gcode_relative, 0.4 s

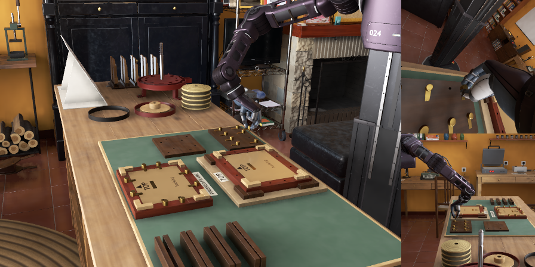R 282 -354 75, 0 0 -100, -50 87 0, 7, tips 12 28 104, 20 47 106, 5 47 105, -9 35 49, -18 35 44. Base. Camera 1423 482 568, -68 -64 -35, -69 72 2

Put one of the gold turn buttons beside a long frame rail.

G91 G1 X55.4 Y33.8 Z6.7 A-0.1 B0.1 C-30.3 S0.0
